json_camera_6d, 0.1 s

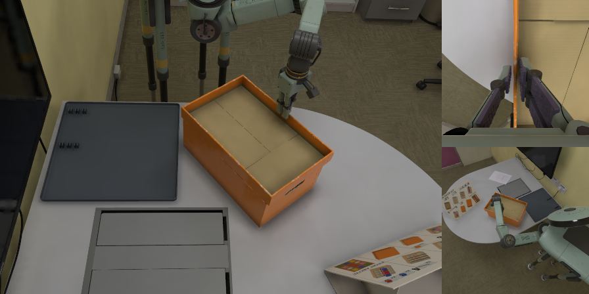R 201 -118 1256, -7 62 78, -77 46 -44, 13. Base. Camera 1098, 6 -61 -79
{"arm": {"position": [0.201, -0.118, 1.256], "rotation": [0.633, 0.635, -0.443, -0.771, 0.463, -0.438], "gripper": 0.013}, "base": [0.000, 0.000, 0.000]}

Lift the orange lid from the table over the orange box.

{"arm": {"position": [0.208, -0.140, 1.234], "rotation": [0.633, 0.633, -0.445, -0.761, 0.403, -0.509], "gripper": 0.053}, "base": [0.000, 0.000, 0.000]}
